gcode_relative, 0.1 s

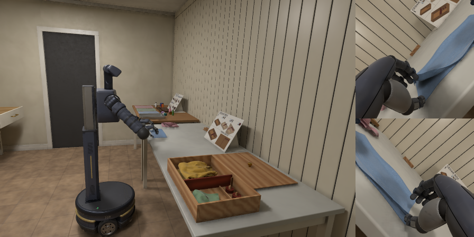R 453 -34 31, 57 -5 -82, 80 24 55, 31, tips 15 24 124, 21 70 125, 4 69 125, -12 70 122, -28 71 110. L 472 207 30, 57 -5 -82, -75 37 -55, 35, tips 15 -23 124, 21 -73 124, 4 -73 125, -13 -69 122, -28 -72 109. Base. Camera -46 -1911 605, 35 91 -21, 93 -35 4

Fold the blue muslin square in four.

T1 G91 G1 X-2.0 Y0.3 Z0.3 A0.0 B0.0 C0.0 S30.6
T2 G91 G1 X-2.7 Y0.2 Z1.1 A0.0 B0.0 C0.0 S31.3
T2 M100 (index) 0.0 1.5 -0.9
